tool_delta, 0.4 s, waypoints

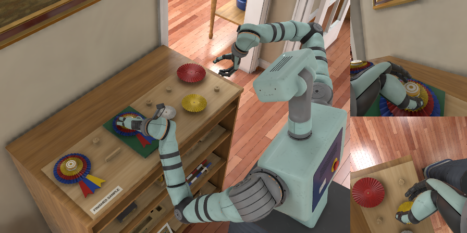R 179 913 1127, -81 53 25, 51 85 -15, 38, tips 13 14 104, 18 65 105, 4 65 105. L -171 1021 941, -26 59 76, 97 16 20, 50, tips 13 -8 104, 18 -70 106, 3 -71 105. Base. Camera 1073, 0 73 68, 100 -1 0

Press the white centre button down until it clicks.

R500500500500500500501t500500500i500500500m500500500 L508499494500500500501t499500500i500500500m500500500 B500500500
